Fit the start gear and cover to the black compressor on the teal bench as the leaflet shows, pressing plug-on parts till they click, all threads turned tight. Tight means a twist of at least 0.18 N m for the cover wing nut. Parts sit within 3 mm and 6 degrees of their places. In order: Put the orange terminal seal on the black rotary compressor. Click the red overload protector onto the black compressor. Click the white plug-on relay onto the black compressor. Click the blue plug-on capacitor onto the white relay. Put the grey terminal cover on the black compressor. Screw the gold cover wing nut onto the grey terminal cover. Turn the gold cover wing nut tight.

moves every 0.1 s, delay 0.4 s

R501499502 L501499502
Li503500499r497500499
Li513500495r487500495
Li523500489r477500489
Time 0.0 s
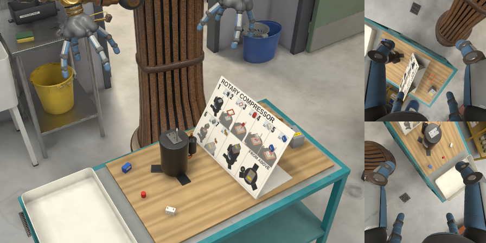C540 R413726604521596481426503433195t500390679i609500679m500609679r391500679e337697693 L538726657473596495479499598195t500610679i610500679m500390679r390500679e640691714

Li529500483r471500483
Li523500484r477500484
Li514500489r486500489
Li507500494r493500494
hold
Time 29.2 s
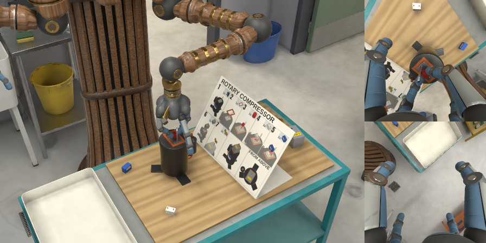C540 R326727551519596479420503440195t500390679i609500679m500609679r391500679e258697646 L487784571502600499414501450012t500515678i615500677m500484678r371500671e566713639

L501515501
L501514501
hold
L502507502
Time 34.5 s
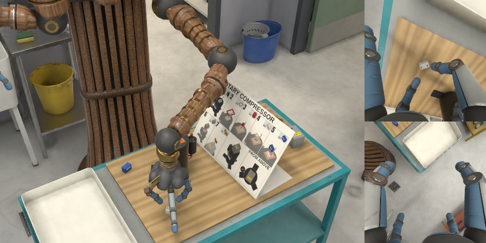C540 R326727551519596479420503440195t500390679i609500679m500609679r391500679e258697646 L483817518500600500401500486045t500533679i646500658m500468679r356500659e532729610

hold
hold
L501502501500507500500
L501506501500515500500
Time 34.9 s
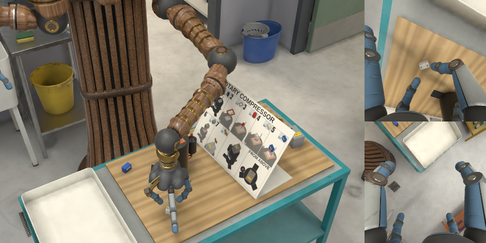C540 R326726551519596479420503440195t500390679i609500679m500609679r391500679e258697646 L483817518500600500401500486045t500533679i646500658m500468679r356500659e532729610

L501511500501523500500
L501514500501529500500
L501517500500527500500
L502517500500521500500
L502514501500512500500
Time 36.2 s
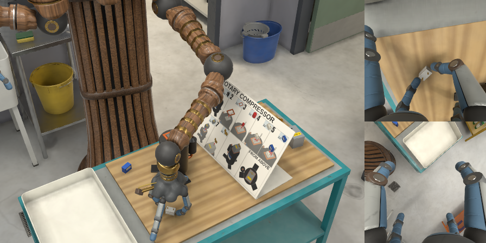C540 R326727551519596479420503440195t500390679i609500679m500609679r391500679e258697646 L483829517500600501408500539045t500533679i646500658m500468679r356500659e529736609

Lt500496500m500502499
Lt500495498i499500501m500508497r499500499
Lt500498500i500500499m500503500r497500497
L501498501t500496501m500503501r497500497
L501489501t500499500i501500499m500501499
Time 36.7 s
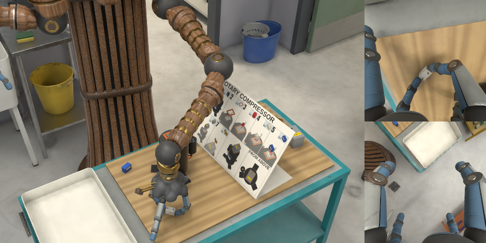C540 R326727551519596479420503440195t500390679i609500679m500609679r391500679e258697646 L483829517500600500408500539036t500528679i646500658m500472679r357500660e529736609

L500478501t500494496i500500499m500509494r500500499
L500465502498500500500t500490493i497500502m500517490r504500503
L501457503494500500500t500488493i493500505m500518490r507500505
L502457503486500500500i493500505r506500505
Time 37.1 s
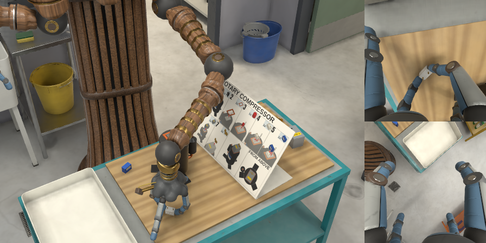C540 R326727551519596479420503440195t500390679i609500679m500609679r391500679e258697646 L483828517500600500408500539032t500526679i642500661m500474679r358500661e529736609

L502462504480500500500i496500503r504500503
L501465504476500500500
L500465503472500500500i501500499r502500501e536486528
L496460502474500500500e527488523
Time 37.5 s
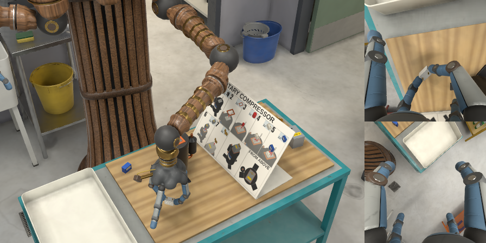C540 R326727551519596479420503440195t500390679i609500679m500609679r391500679e258697646 L483812517501600493408504539029t500525677i633500668m501476677r367500668e534728611

L490453501480499501500e515487514
L484449504488496503500i503500498m499517492r504500502
L479451511496491506500r505500503
L477458523499485510500
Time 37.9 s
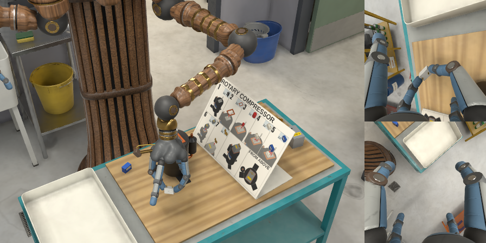C540 R326727551519596479420503440195t500390679i609500679m500609679r391500679e258697646 L483796517502590456408519535028t500525677i628500672m501476677r370500670e551718623

L479467537500481514500r505500503
L484477549500478516500
L491486555500476516500
L497494557500477515500
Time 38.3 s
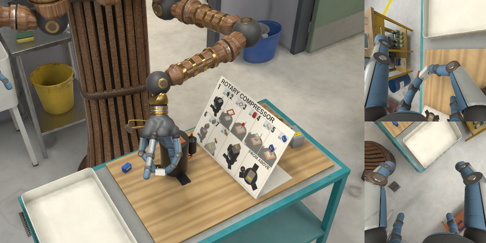C540 R326727551519596479420503440195t500390679i609500679m500609679r391500679e258697646 L475774519502582443404517522028t500525677i626500673m500477677r374500673e554710627

L503501558501479515500
L509506555507482512500
L515509549516486508500
L518512541524491505500e508507508
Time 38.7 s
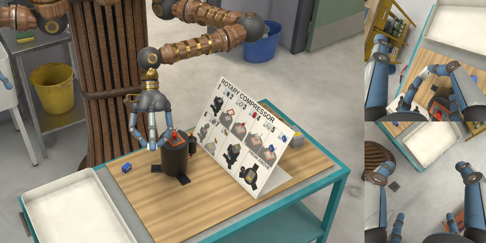C540 R326726551519596479420503440195t500390679i609500679m500609679r391500679e258697646 L468765541502581442401494488028t500525677i626500673m500477677r378500675e558708631

L520514532529496503500e501507501
L521516525530499501500
L522519520527500501500
L519520515520500501500
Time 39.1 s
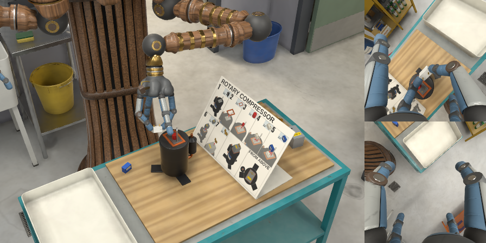C540 R326726551519596479420503440195t500390679i609500679m500609679r391500679e258697646 L473768563501589454409482463028t500525677i626500673m500477677r378500675e566711639

L514519510512500500500
L508514506
L503505503502500499500
hold
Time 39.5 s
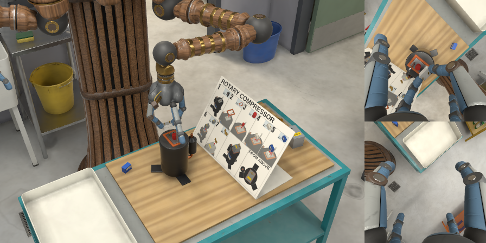C540 R326727551519596479420503440195t500390679i609500679m500609679r391500679e258697646 L481776574500600492410496456028t500525677i626500673m500477677r378500675e567714640

L500500501500500500500
L501500501
hold
hold
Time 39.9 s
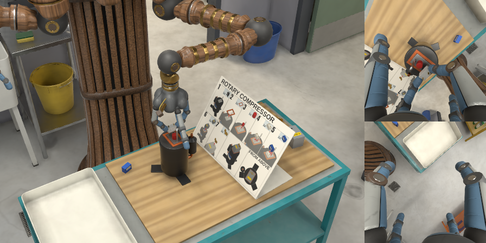C540 R326726551519596479420503440195t500390679i609500679m500609679r391500679e258697646 L484780576500600500410500456028t500525677i626500673m500477677r378500675e567717640

hold
hold
L500502501499500500500t500486493m500521488
L500505501t500480488m500529481
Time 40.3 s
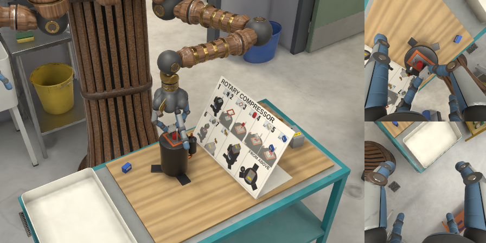C540 R326727551519596479420503440195t500390679i609500679m500609679r391500679e258697646 L484781576500600500410500456028t500525677i626500673m500477677r378500675e567717640

L501506502499500500500t500479488m500531480
L501506502
L501506501t500479488
L500506501
L500505501
